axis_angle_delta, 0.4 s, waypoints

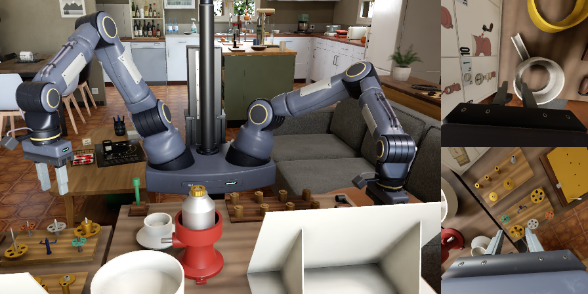R 443 -420 203, 0 0 -100, -50 -87 0, 46. L 527 402 74, 0 0 -100, -100 -3 0, 28. Base. Camera 1280 -121 614, -93 12 -36, 13 99 0

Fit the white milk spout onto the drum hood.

right position: 0.0 0.0 0.0
left position: 0.0 -0.1 -3.9; rotation: -0.01 0.15 -0.99 1.0
base: 0.0 0.0 0.0
